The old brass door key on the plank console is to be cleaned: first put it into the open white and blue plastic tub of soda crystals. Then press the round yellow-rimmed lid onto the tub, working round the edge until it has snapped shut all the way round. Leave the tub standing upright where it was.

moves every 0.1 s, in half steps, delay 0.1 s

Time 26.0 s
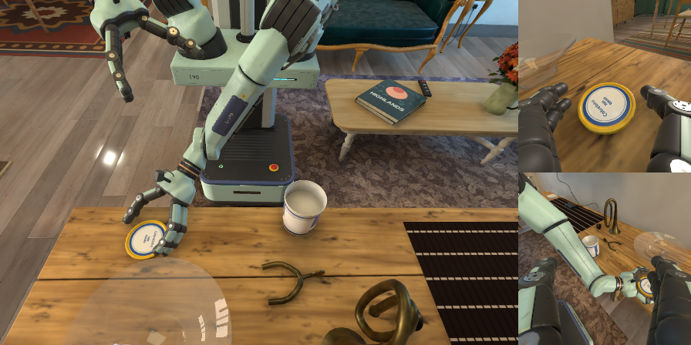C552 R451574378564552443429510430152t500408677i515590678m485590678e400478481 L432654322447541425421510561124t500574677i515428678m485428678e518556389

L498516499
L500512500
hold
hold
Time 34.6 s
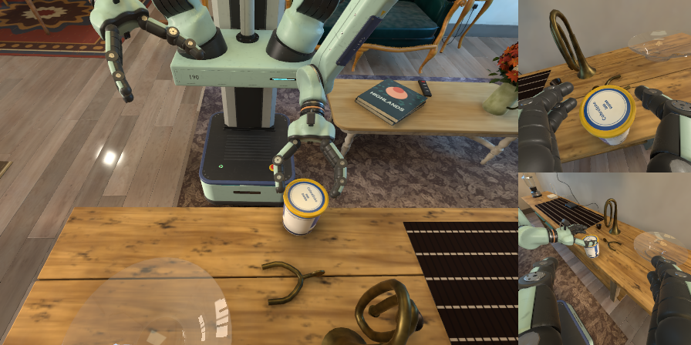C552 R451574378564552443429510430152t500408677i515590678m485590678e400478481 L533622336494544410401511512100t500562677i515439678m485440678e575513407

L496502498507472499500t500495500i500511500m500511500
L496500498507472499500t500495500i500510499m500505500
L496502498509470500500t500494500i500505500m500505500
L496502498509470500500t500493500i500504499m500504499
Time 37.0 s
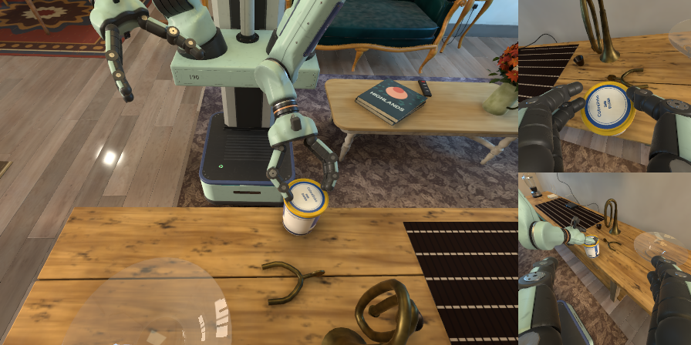C552 R451574378564552443430510430152t500408677i515590678m485590678e400478481 L532623336526557422403513478071t500548675i515454677m485455677e555508406

L504502502500538500500t500499500
L505502503502538501500
L504502500501538503500
L504502500499538502500
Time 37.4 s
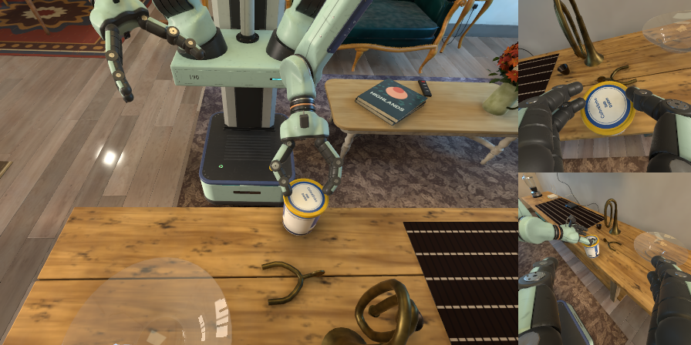C552 R451574378564552443430510430152t500408677i515590678m485590678e400478481 L532622336504557418401513505070t500547675i515454677m485455677e568507409

L504502502500538500500
L504502502500540500500
L504502500499540502500
L504504500501538503500
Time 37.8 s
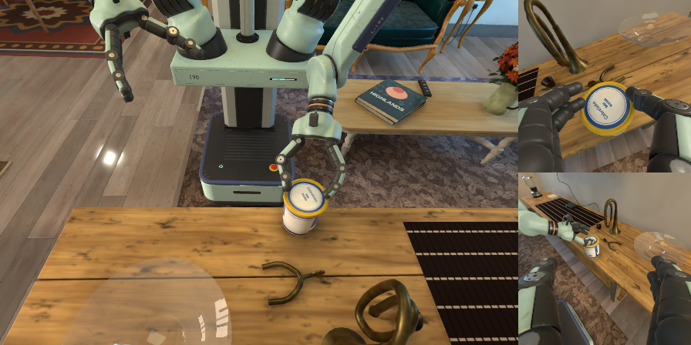C552 R451574378564552443430510430152t500408677i515590678m485590678e400478481 L532622336484557419405513528070t500547675i515454677m485455677e581507414

L504506500502536501500
L504518500500524500500
L504532500
L500534500
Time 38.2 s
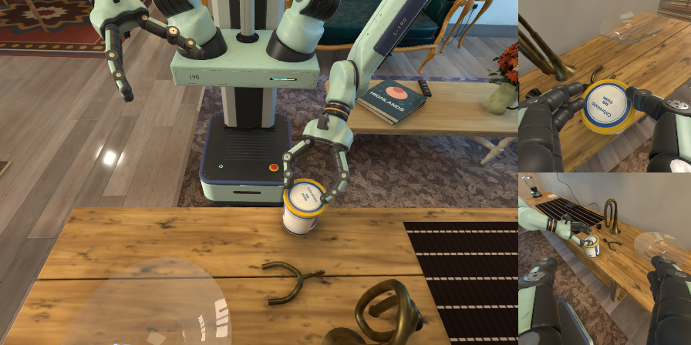C552 R451574378564552443430510430152t500408677i515590678m485590678e400478481 L533624336466557425414513549070t500547675i515454677m485455677e592510418

L502536501
L503536499t500502501
hold
L505522498t500503502m500502501
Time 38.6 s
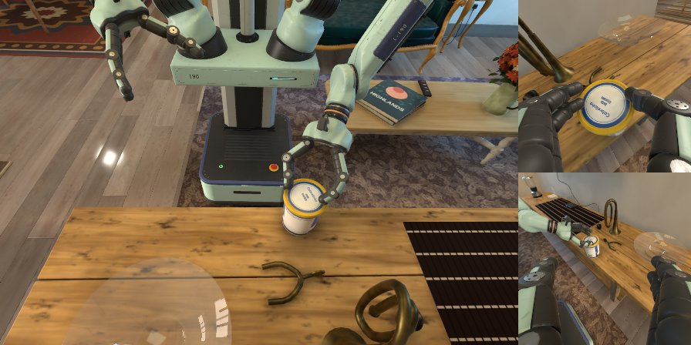C552 R451574378564552443430510430152t500408677i515590678m485590678e400478481 L532625336464555425414513550069t500545674i515454677m485453676e595513417

L504508497t500504502
L503496499m500502501
L501488498501502498500
L499486497499514497500e524492524
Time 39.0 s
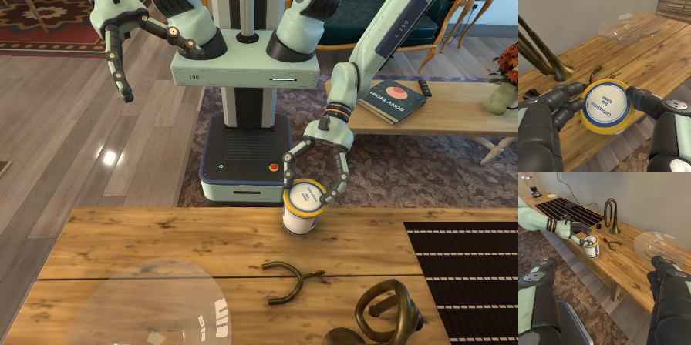C552 R451574378564552443429510430152t500408677i515590678m485590678e400478481 L533624336464557426414512550071t500548676i515454677m485455677e594511418

L501494498500526500500t500499499m500499500e557514529
L504502500500530500500m500499500
L505504498500530500500
L501502498500530500500
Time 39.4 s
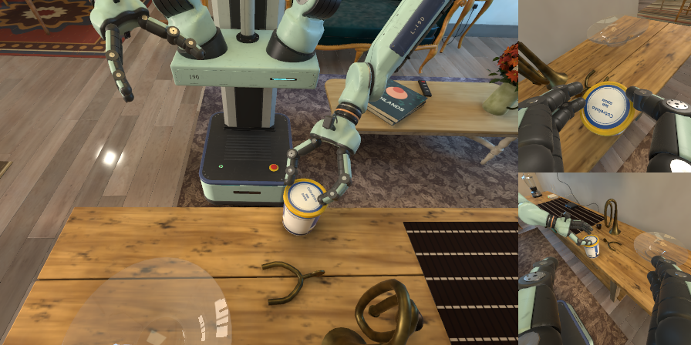C552 R451574378564552443430510430152t500408677i515590678m485590678e400478481 L533623336454557432423513563071t500548675i515454677m485455677e603514422

L503502499500528500500
L503504499502526501500
L503504499499524502500
L504504495499522502500
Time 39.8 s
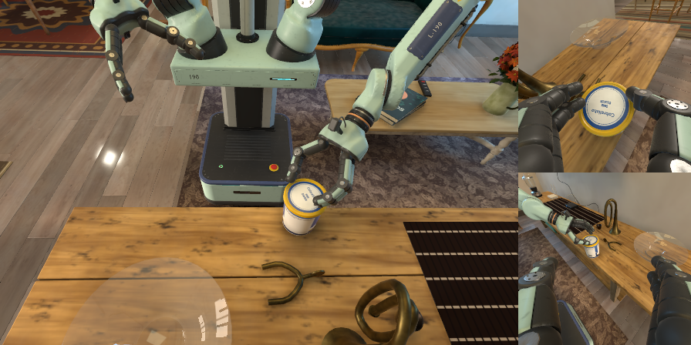C552 R451574378564552443430510430152t500408677i515590678m485590678e400478481 L532623336440558444439513578071t500547675i515454677m485454677e618526427

L506502496500522500500
L504500495500524500500e549612523
L502502496499528502500
L499502497499532502500
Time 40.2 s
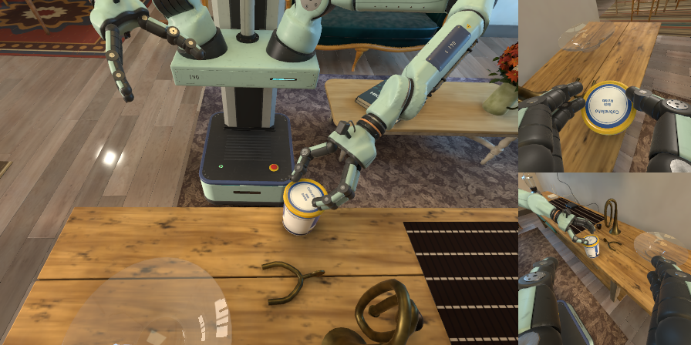C552 R451574378564552443430510430152t500408677i515590678m485590678e400478481 L533622336432558455453513587071t500547675i515454677m485454677e633552432

L501504498500536500500
L501502498500538500500
L499502497502538501500
L499504497502536501500e474530461
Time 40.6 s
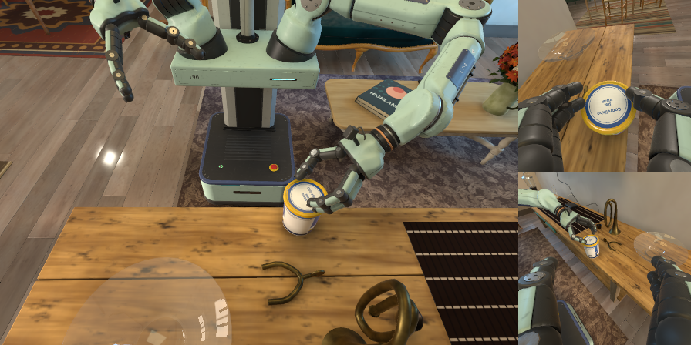C552 R451574378564552443429510430152t500408677i515590678m485590678e400478481 L534622336422557474478513597071t500547675i515454677m485454677e633569430

L498516499500524500500
L498530499500510500500
L500534500
L500536500
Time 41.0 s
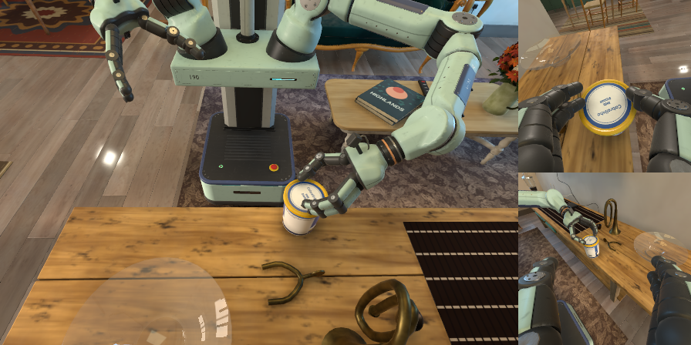C552 R451574378564552443429510430152t500408677i515590678m485590678e400478481 L533625336419557486492513599071t500547675i515454677m485454677e630576424

L501538498
L501536498t500501501
L501524498
L501508498m500502501
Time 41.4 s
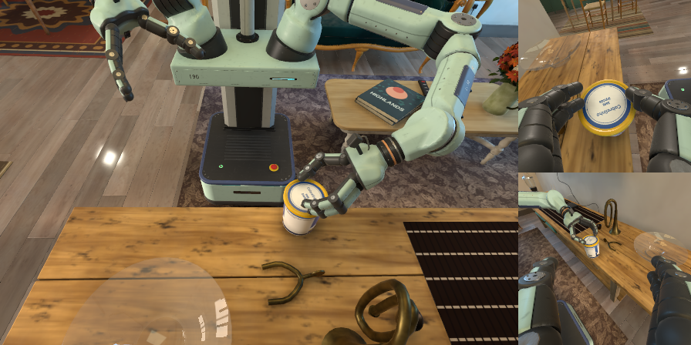C552 R451574378564552443429510430152t500408677i515590678m485590678e400478481 L533625336418556486492512599070t500546675i515454677m485453676e629577424

L501494498t500502502
L501482498
L500480500
Lt500499499
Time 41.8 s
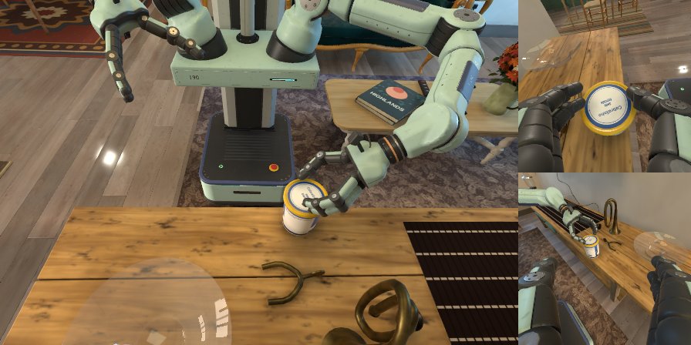C552 R451574378564552443429510430152t500408677i515590678m485590678e400478481 L534622336419557486492513599071t500548676i515454677m485455677e630574424

hold
L500502500
L500502500500502500500
L501502498500510500500e492506489
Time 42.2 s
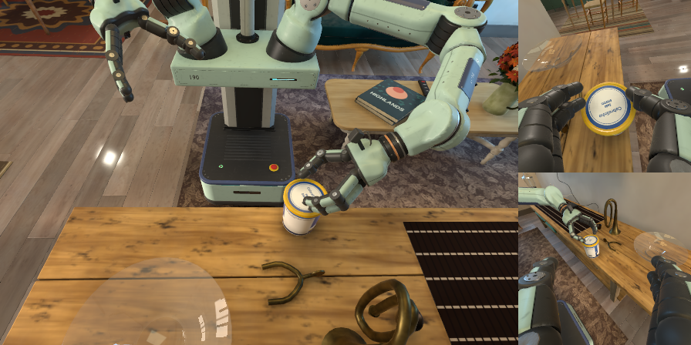C552 R451574378564552443429510430152t500408677i515590678m485590678e400478481 L533622336419557486492513599070t500547675i515454677m485455677e630573424

L499504497500522500500
L500506496500528500500
L500506496500530500500m500499500
L499504497500530500500
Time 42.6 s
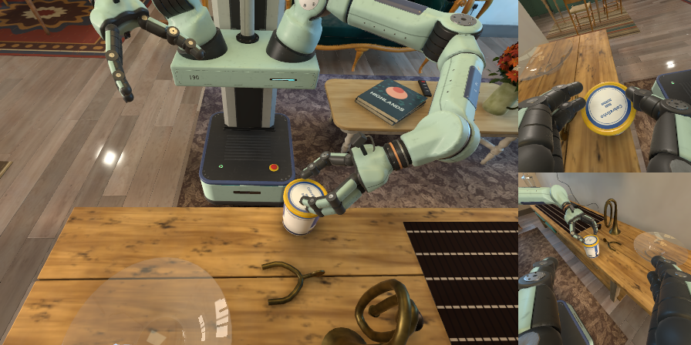C552 R451574378564552443429510430152t500408677i515590678m485590678e400478481 L534622335418557499507513599070t500547675i515454677m485455677e626575419

L499504497501530498500
L499506497501530498500
L499506497500530500500
L499522497500520500500
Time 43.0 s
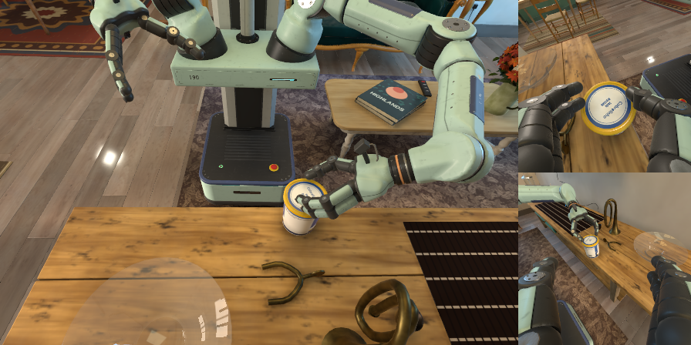C552 R451574378564552443429510430152t500408677i515590678m485590678e400478481 L534622335420557517529513595071t500547675i515454677m485454677e616574409

L499540497
L500544500
L500550500
L501552498m500501500e504522506
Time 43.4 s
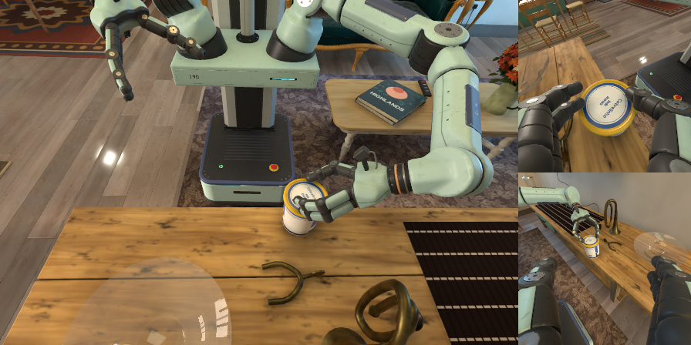C552 R451574378564552443430509430152t500408677i515590678m485590678e400478481 L533625336420556522535513593070t500546675i515454677m485453677e611575405

L501550498t500502501m500502500
L501536498m500503501
L501518498t500503502
L501502498m500504501
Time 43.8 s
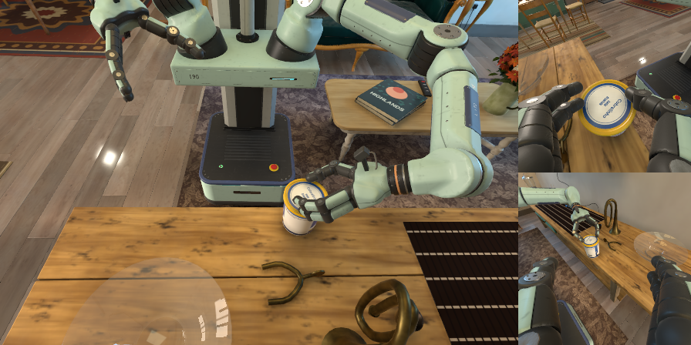C552 R451574378564552443429510430152t500408677i515590678m485590678e400478481 L533625336420556523535512593070t500546674i515454677m485452676e611576405

L501490498
L500488500498486499500
L501492503498472499500m500499500
L502498505498464499500t500499499e562502560
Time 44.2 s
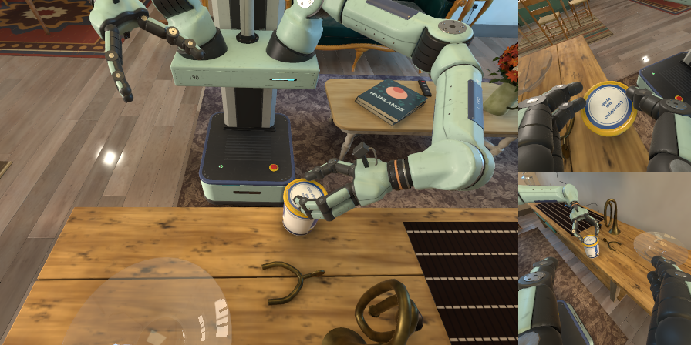C552 R451574378564552443429510430152t500408677i515590678m485590678e400478481 L533623335420557520532513594071t500548676i515454677m485456677e613574406

L500500504500462500500
L500502504499460502500
L500502504499460502500
L500500504499462502500
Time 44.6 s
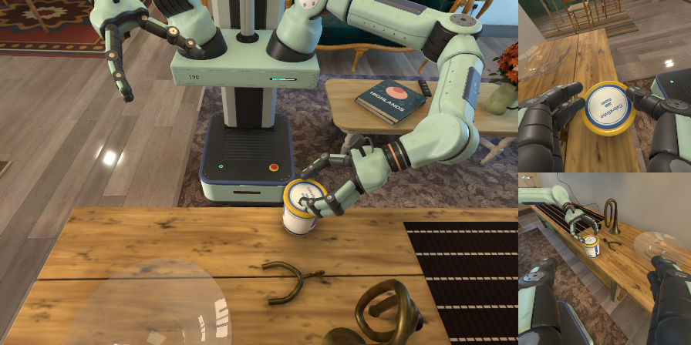C552 R451574378564552443430510430152t500408677i515590678m485590678e400478481 L533623336419558494502513599071t500547675i515454677m485455677e625575418

L501500503500462500500
L500502504500462500500e530470545
L500502504499462502500
L498502504499462502500
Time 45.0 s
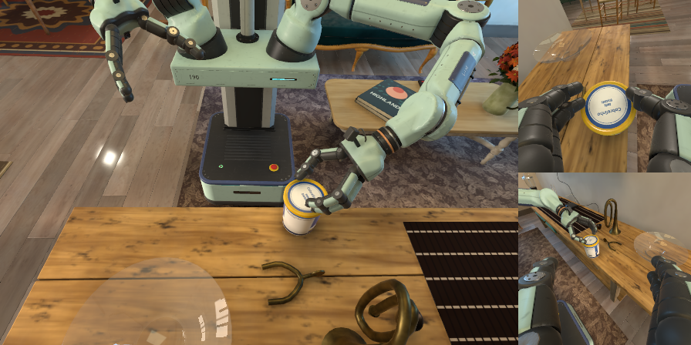C552 R451574378564552443430510430152t500408677i515590678m485590678e400478481 L533623336423558472475513596071t500547675i515454677m485455677e632571428

L498502504498464499500
L496502503500468500500
L496502503500472500500
L496504503500474500500
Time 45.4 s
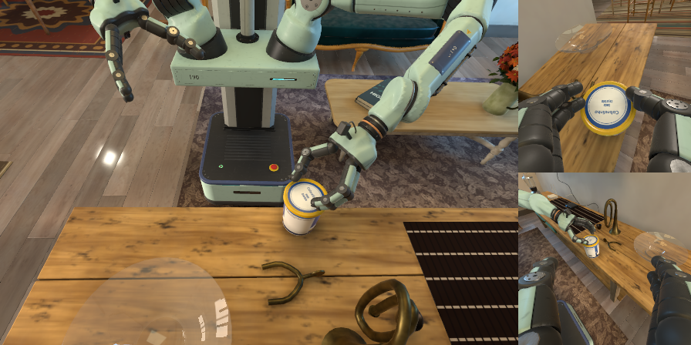C552 R451574378564552443429510430152t500408677i515590678m485590678e400478481 L533623336432557454452513587071t500547675i515454677m485455677e634556433

L499512502500482500500
L502530501
L503542499500498500500
L504546502
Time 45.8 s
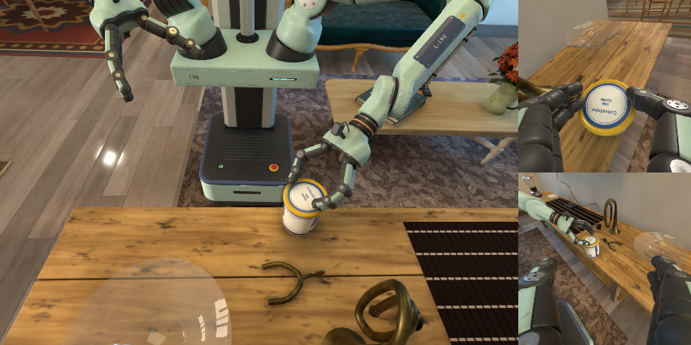C552 R451574378564552443430510430152t500408677i515590678m485590678e400478481 L533625336437557447443513581071t500547675i515454677m485454677e627540429

L504552500
hold
R503506495 L506540496t500503502m500503501
L506522496m500504501
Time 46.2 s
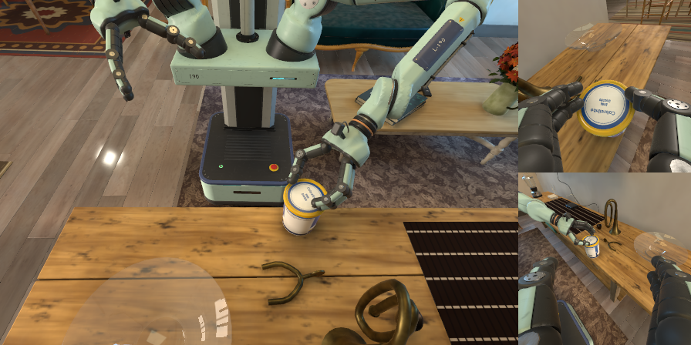C552 R451574378564552443429509430152t500408677i515590678m485590678e400478481 L532625336436555446443513581070t500545674i515454677m485452676e628543429

L505506498
L503492499t500503502
L497490501501496498500m500503500
L493492501501490498500m500501500
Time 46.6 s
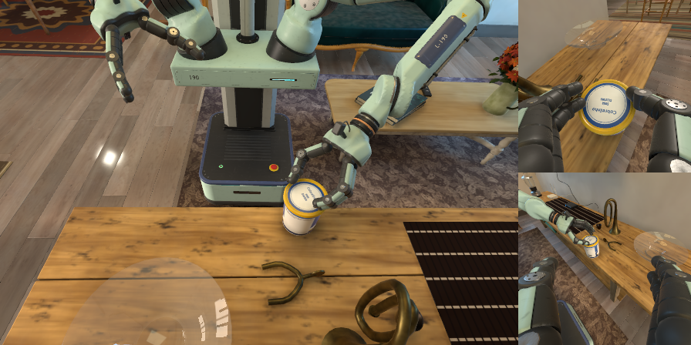C552 R451575378564552443429510430152t500408677i515590678m485590678e400478481 L533624336437557447443512581071t500548676i515454677m485455677e627540430

L497498501500484500500t500499499m500499500e421390476
L500498500498482499500t500498499e418400477
L500498500498480499500
R500504500 L502502501501476498500
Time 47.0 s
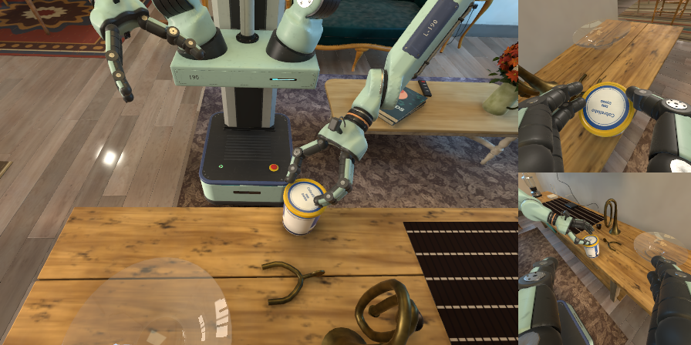C552 R451574378564552443429510430152t500408677i515590678m485590678e400478481 L532623336444557440434512574071t500547676i515454677m485455677e614523426

L500502500501474498500
L497502501500470500500
L497504501500468500500
L496504503501466498500e420458482
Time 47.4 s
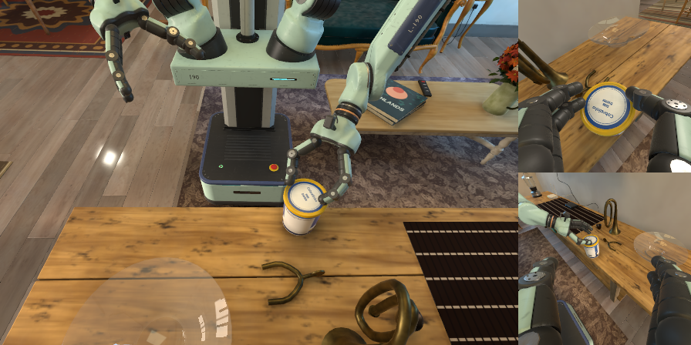C552 R451574378564552443429510430152t500408677i515590678m485590678e400478481 L533622336456557430420512559070t500547676i515454677m485455677e600512421

L495504502501464498500e413460479
L493502501499462497500
L496504500501462498500
L495506502500462500500
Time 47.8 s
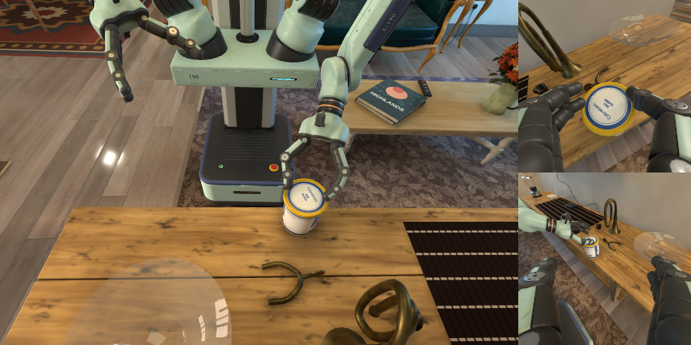C552 R451574378564552443429510430152t500408677i515590678m485590678e400478481 L533622336476557421408513537070t500547676i515454677m485455677e585506416

L493506501500462500500
L492506503501462498500
L491504500501460498500
L491510500500466500500
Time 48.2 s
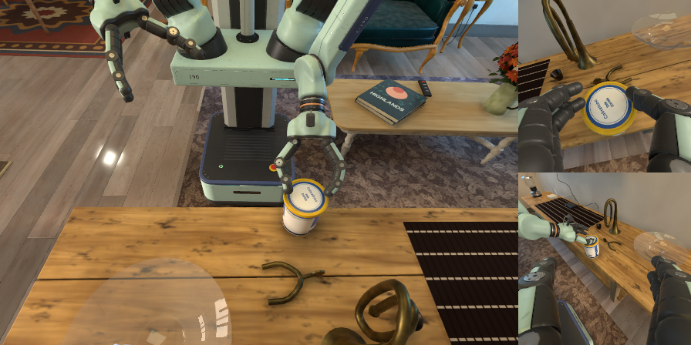C552 R451574378564552443429510430152t500408677i515590678m485590678e400478481 L533622336499557418401513510070t500547676i515454677m485455677e572505412

L493530501502480501500
L497546501
L497544501
L502550501
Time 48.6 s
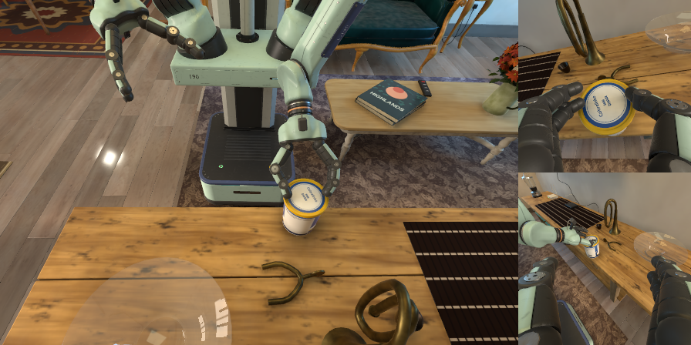C552 R451574378564552443429509430152t500408677i515590678m485590678e400478481 L532625336509556417401512498070t500546675i515454677m485453677e563508407

L504550502
L506544501t500504501m500505501
L506524501t500505501
L506506501t500506501m500506501
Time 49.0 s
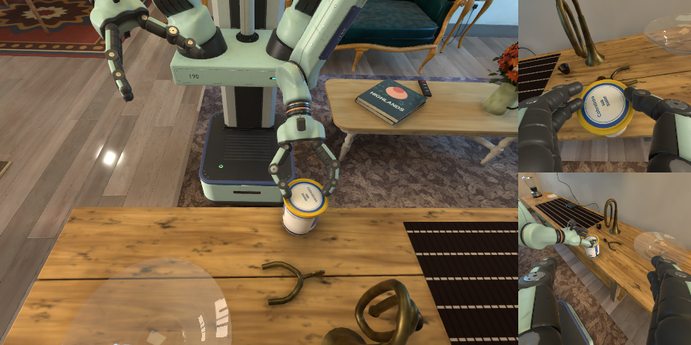C552 R451574378564552443429510430152t500408677i515590678m485590678e400478480 L532625336509555417401512498069t500544674i515454677m485451676e563509406

L504490502t500505502m500505501
L500480500
L496480498t500500501m500499500
L497494501500500500500t500498499
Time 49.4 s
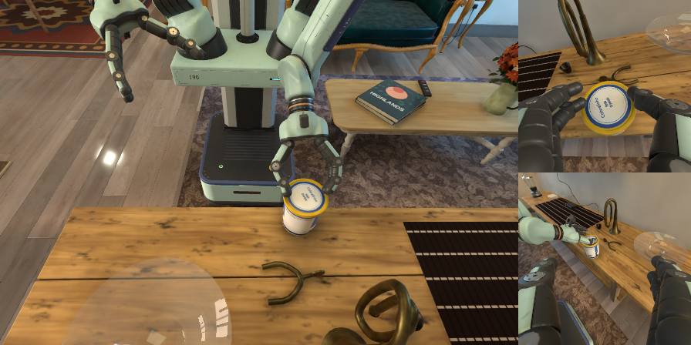C552 R451574378564552443430510430152t500408677i515590678m485590678e400478481 L533622336509557418401512498072t500550676i515454677m485457677e563505410

hold
L500504500t500498499
L500508500
L500522500
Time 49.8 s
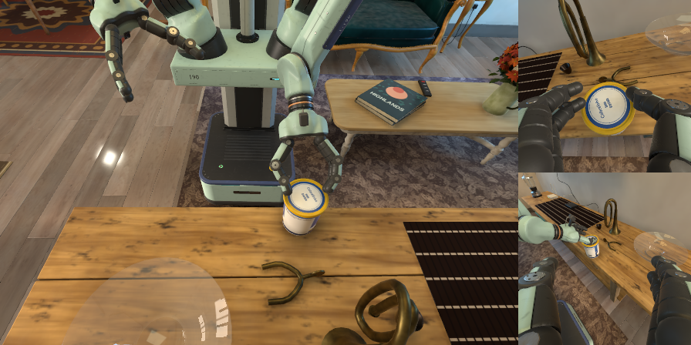C552 R451574378564552443429510430152t500408677i515590678m485590678e400478481 L532621336509557418401513498071t500548675i515454677m485455677e563505410

L500534500
L500538500
L500538500
L503546499m500501500
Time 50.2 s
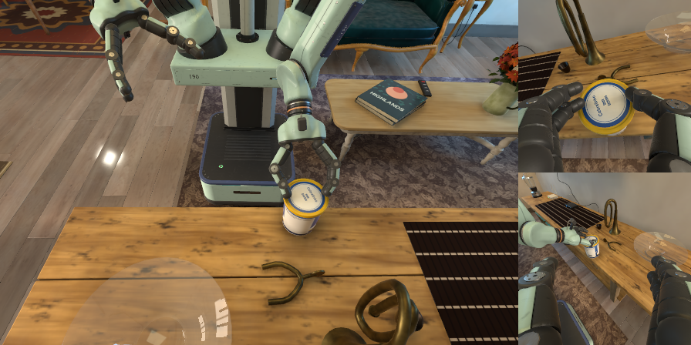C552 R451574378564552443429509430152t500408677i515590678m485590678e400478481 L532625336509556417401512498070t500546675i515454677m485453677e563508407

R502506496 L504550500t500503501
Lm500504501
Lt500505502m500506501
Lt500506502
Lt500507503m500507502
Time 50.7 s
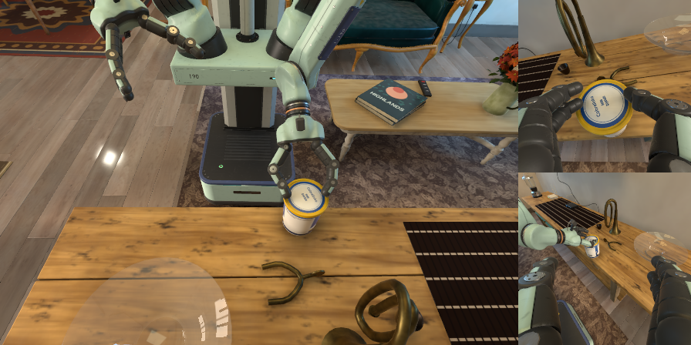C552 R451574378564552443429510430152t500408677i515590678m485590678e400478480 L531625336509554416401512498069t500543674i515454677m485450676e562509406

L509544500t500510503i500498501m500506503
L509528500t500515504i500495502m500503504
L507512499t500520502i500492501m500498503
L504498497t500525501i500490500m500490502
L501490498503500499500t500529499i500489500m500482501
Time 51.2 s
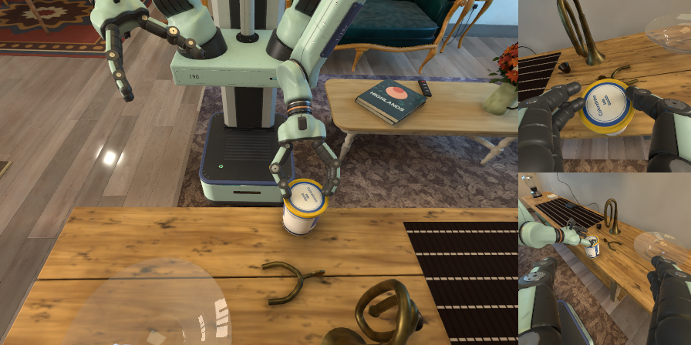C552 R451574378564552443429510430152t500408677i515590678m485590678e400478481 L532624336509556417401512497074t500548677i515449678m485455678e563508408

L501490498496500500500t500512499i500488500m500479500
L499496502491498500500t500503499i500488500m500485499
L499504502489498499500t500501500i500489500m500489498
L499504502489500499500i500492500
